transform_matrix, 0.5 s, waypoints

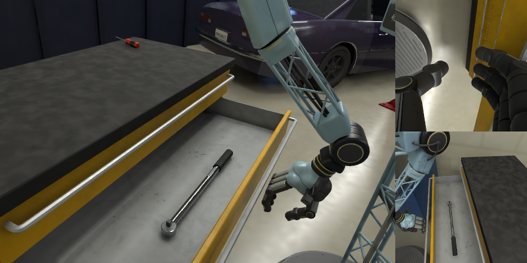R 356 70 838, 35 -15 -93, 86 -34 38, 42, tips 0 -34 176, 30 31 178, 0 32 178, -30 32 178. Camera 590 754 1441, 4 -87 -49, -99 -9 8
matrix: 0.368 0.862 0.347 0.356 0.930 -0.338 -0.145 0.070 -0.008 0.376 -0.926 0.838; gripper: 0.042; thumb: 0.000 -0.034 0.176; index: 0.030 0.031 0.178; middle: 0.000 0.032 0.178; ring: -0.030 0.032 0.178

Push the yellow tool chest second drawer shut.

matrix: 0.368 0.863 0.346 0.426 0.930 -0.339 -0.143 0.042 -0.006 0.374 -0.927 0.837; middle: 0.000 0.033 0.178
